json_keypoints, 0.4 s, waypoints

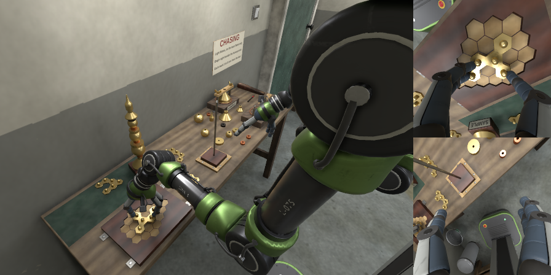R 474 -122 213, 32 6 -95, -32 -93 -17, 126, tips 0 -75 146, 12 74 147, -12 74 147. L 507 340 45, -2 -3 -100, 43 90 -4, 60, tips 0 52 145, 12 -19 149, -12 -29 148. Base. Camera 22 461 736, 63 -48 -61, -59 -80 2
{"right": {"points": [435.9, -128.4, 326.9, 497.6, -53.5, 225.4, 450.4, -189.6, 201.3], "thumb": [0.0, -74.9, 145.6], "index": [11.5, 73.6, 146.7], "middle": [-11.5, 73.6, 146.7]}, "left": {"points": [509.4, 344.0, 164.9, 523.6, 376.3, 43.5, 489.4, 304.5, 46.5], "thumb": [0.0, 52.4, 145.0], "index": [11.5, -19.4, 148.8], "middle": [-11.5, -29.3, 147.7]}, "base": [0.0, 0.0, 0.000]}

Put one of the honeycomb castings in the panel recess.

{"right": {"points": [435.5, -128.1, 327.1, 497.3, -53.1, 225.6, 450.1, -189.3, 201.5]}, "left": {"points": [517.2, 343.3, 160.2, 522.7, 370.3, 38.9, 494.1, 311.5, 42.2], "thumb": [0.0, 34.9, 144.7], "index": [11.5, -4.9, 143.9], "middle": [-11.5, -18.8, 145.5]}, "base": [0.2, -0.2, 0.000]}
